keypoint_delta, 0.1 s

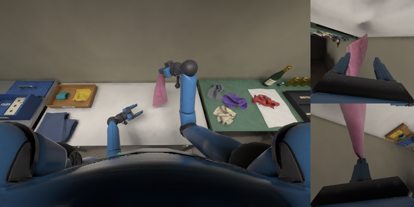R 38 461 502, -50 62 61, -77 0 -63, 2. L -138 766 392, 74 27 61, -64 0 77, 70. Base. Head 0 60. Camera 945, 0 87 50, 100 0 0

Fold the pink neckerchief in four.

R500500500497500497504500503 B500500500
